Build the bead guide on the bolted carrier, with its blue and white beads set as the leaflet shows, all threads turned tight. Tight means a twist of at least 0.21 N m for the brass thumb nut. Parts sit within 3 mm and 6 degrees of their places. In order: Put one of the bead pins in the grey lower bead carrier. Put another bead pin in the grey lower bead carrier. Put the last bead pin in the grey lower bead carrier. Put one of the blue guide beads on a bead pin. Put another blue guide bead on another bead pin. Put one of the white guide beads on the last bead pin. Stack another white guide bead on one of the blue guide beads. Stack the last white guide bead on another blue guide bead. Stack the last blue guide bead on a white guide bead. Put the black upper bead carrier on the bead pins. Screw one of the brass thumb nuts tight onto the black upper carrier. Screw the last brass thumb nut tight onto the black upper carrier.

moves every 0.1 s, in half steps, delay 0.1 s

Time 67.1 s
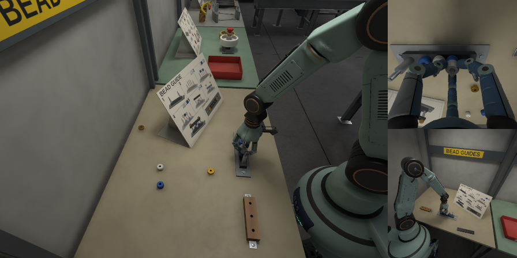C545 R553660376500600500442500419022t500481646i516509646m483510646e587524342

R498500499t500508497i491494496m510494496
Rt500503499i497498499m503498499
R500500500t500499500i501500500m499500500
Rt500497500i503501500m497502500
Rt500495500i504502500m496502500
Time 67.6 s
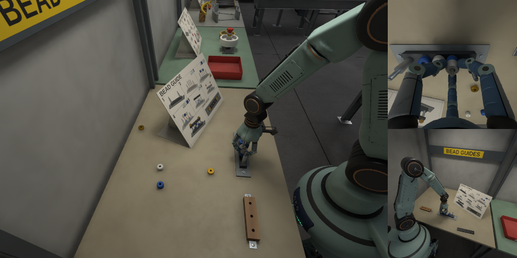C545 R553660376500600500442500419024t500481646i517510647m482510647e587524342

Rt500492500i507504500m493504500
Rt500494500m496502500
hold
R500498500
R500482500
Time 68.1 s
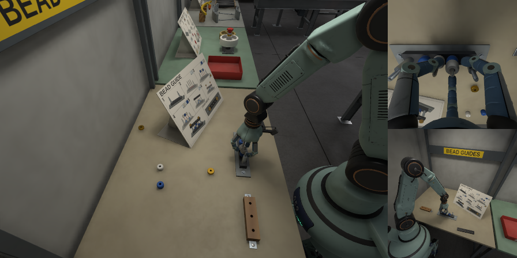C545 R553660376500600500442500419040t500472646i524514647m476514646e587524342

R500462500
R494436498
R481424496500498500500
R447452491500496500500
R412494488498494499500
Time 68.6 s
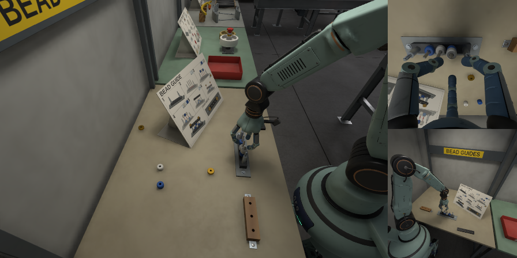C545 R550646375499600500443500418040t500472646i525514647m476514646e595520335

R393516487498494499500
R395524485500494500500
R396524484500494500500
R397524485499494502500
R397524485499494502500
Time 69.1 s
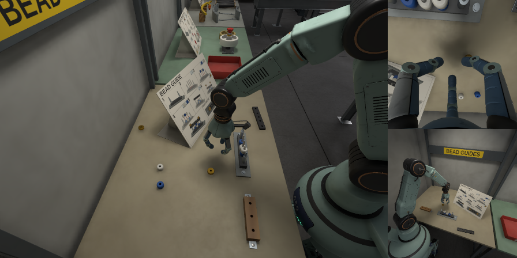C545 R522650371501600500447501415040t500472646i525514647m476514646e580527339

R396524486500494503500
R397524485500494503500
R396524484
R396524486499494502500
R396524486499494502500
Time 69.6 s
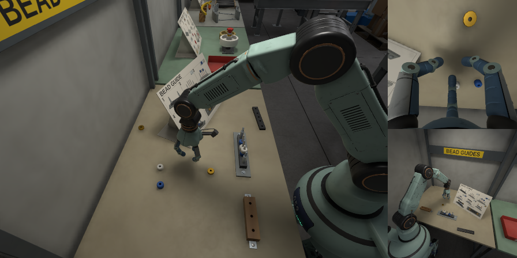C545 R494656367501600500452500412040t500472646i525514647m476514646e561541342

R397526485500494503500
R402524485500494503500
R412524488500494503500
R428524490
R453524493
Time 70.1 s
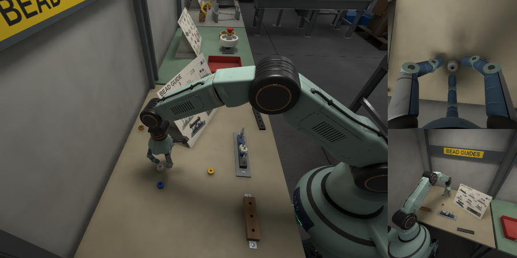C545 R468663363501600500457500410040t500472646i525514647m476514646e545560342

R478520496
R493512500
R499504502500498500500
hold
hold
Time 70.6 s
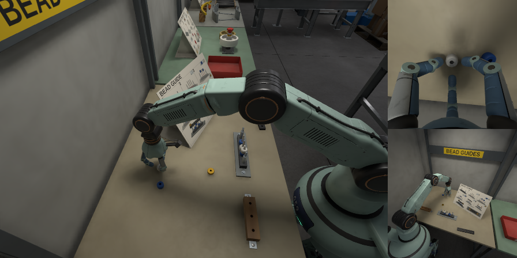C545 R464667363500600500458500409040t500472646i525514647m476514646e540568342

hold
R502504501
R503508502
R503510502
R502510501
R501510498
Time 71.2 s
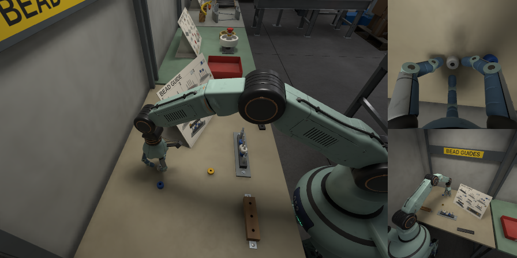C545 R464668363500600500458500409040t500472646i525514647m476514646e540569343

R501512498
R500512500
R500512500
R500510500
R500510500
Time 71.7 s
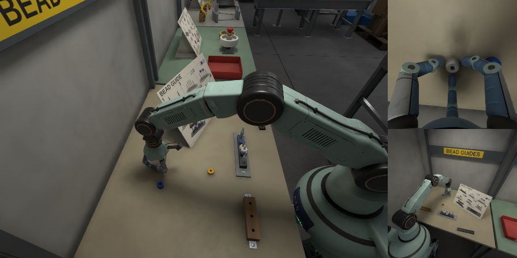C545 R464671363500600500458500409040t500472646i525514647m476514646e540570343

hold
hold
hold
R500500500t500505500i495498500m504498500
hold
Rt500505500i495497500m504498500
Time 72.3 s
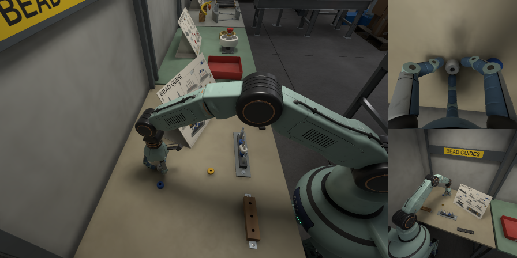C545 R464672363500600500458500409036t500475646i522513647m477513647e539571343

Rt500505500i496497500m504498500
Rt500505500i496497500m504498500
Rt500505500i495497500m504498500
Rt500499500i499500500m504498500
Rt500502499i496498498m503498499
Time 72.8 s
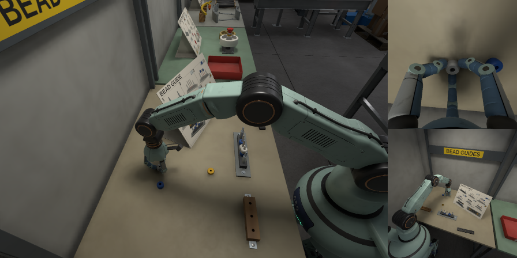C545 R464672363500600500458500409025t500480647i518510647m482510647e539571343

Rt500507497i491494495m508495496
Rt500511495i487492493m511494493
R500492500t500508496i490494495m509495495
R502476501t500508497m508496496
R520462507500502500500i490493495
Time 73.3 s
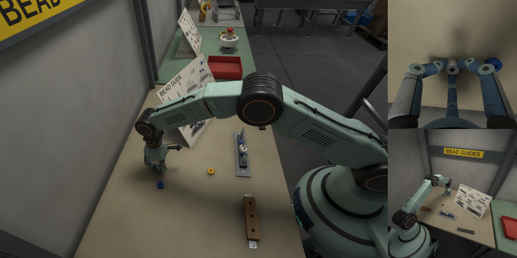C545 R464672363500600500458500409022t500481646i517510646m483509646e539570343

R551456515500504500500
R575458522500506500500
R589466527500506500500
R595474532500504500500t500509496i488492494m510494495
R596476531500504500500t500511495i487491493m512494494
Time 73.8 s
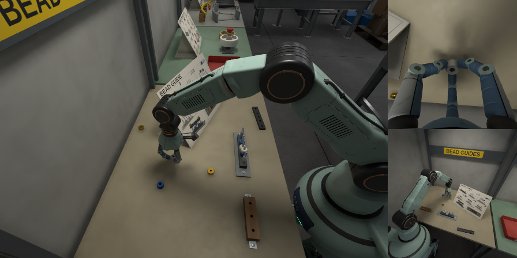C545 R479661368500600500454500411023t500481646i517510646m483509646e550554344

R595476529500506497500m512493494
R596474531500506497500
R596476531501506498500
R595476529501504498500
R595476529500504497500
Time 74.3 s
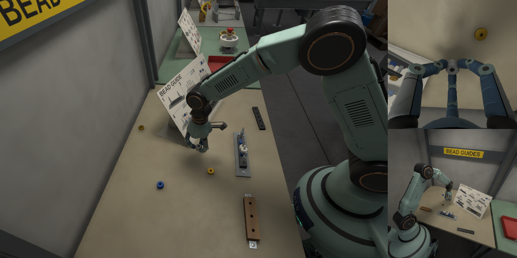C545 R508654377499600500449500414022t500481646i517510646m484509646e566538345

R594476531498506499500
R594476531500506500500
R596474531501506498500
R593476528t500510496i488491494m510494495
R593476528500504497500t500511495i487491493m512494494
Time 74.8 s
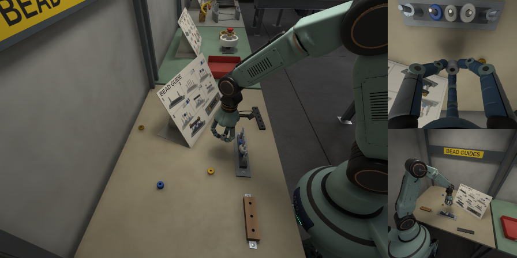C545 R531648384499600500446499416022t500481646i517510646m484509646e582527343

R586478528500506497500
R574484524
R556494518501502498500
R532506511501502498500
R515508506t500509496i489492494m509494496
